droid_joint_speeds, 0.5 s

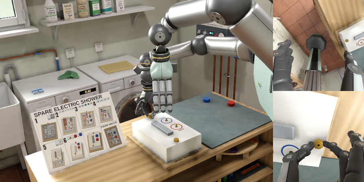R joints 78 59 -93 62 -76 0 135, 551 -533 121, 0 0 -100, 76 -65 0, 19, tips 0 -19 144, 23 78 145, 0 18 146, -23 89 140. L joints 138 3 -116 94 -63 46 -89, 483 -29 440, 0 0 -100, 0 -100 0, 126, tips 0 76 145, 23 -74 147, 0 -74 147, -23 -74 147. Torso joints 910. Base. Camera 494 999 903, 7 -92 -38, -100 -5 -6

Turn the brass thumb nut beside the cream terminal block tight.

[-0.08, 0.00, 0.15, -0.03, -0.05, -0.06, 0.75, 0.81, 0.000, -0.025, 0.006, 0.000, 0.003, -0.001, 0.000, 0.034, 0.009, 0.000, 0.000, 0.000, 0.00, 0.00, 0.00, 0.00, 0.00, 0.00, 0.00, 0.00, 0.000, 0.000, 0.000, 0.000, 0.000, 0.000, 0.000, 0.000, 0.000, 0.000, 0.000, 0.000, 0.000, 0.000, 0.000, 0.000]
